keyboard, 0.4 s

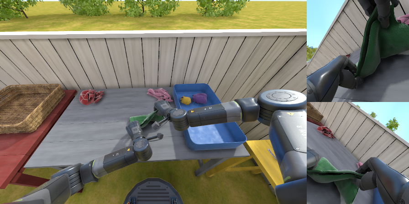R 20 489 400, -18 91 38, -40 -42 81, 3, tips 15 35 125, 21 53 126, 2 54 127, -12 47 122, -27 49 109. L -112 581 339, -21 88 43, 38 48 -79, 3, tips 14 -34 125, 21 -51 126, 2 -52 126, -13 -47 122, -27 -48 109. Base. Head 0 43. Camera 1386, 0 71 70, 100 0 0

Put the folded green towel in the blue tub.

R> r3 w1 k1 e1 x3 L> a13 r24 w5 k2 e9 l1 x3
